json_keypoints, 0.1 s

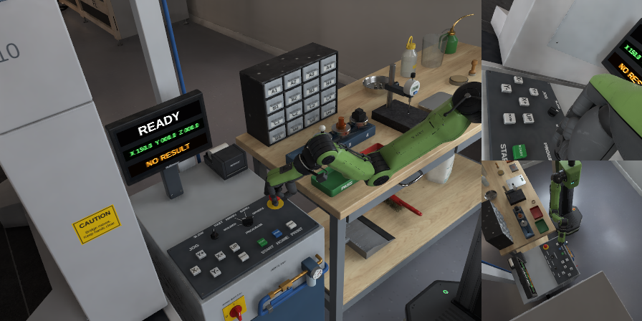R 628 -399 1059, 15 -11 -98, 77 -61 19, 0, tips 21 45 80, 18 48 125, 6 44 74, -10 40 66. Camera 1161 380 1904, -40 -71 -58, -82 56 -12
{"arm": {"points": [609.2, -386.0, 1177.4, 619.9, -392.7, 1057.6, 635.2, -405.0, 1061.4], "thumb": [21.0, 44.6, 80.4], "index": [17.5, 47.9, 124.6], "middle": [6.2, 43.9, 74.2], "ring": [-9.7, 40.4, 65.8]}}

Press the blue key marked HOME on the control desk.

{"arm": {"points": [590.0, -399.2, 1125.9, 607.1, -407.8, 1007.0, 621.7, -420.6, 1011.8], "thumb": [21.6, 44.7, 80.4], "index": [17.5, 47.7, 124.7], "middle": [6.0, 43.6, 74.4], "ring": [-9.7, 40.4, 65.7]}}
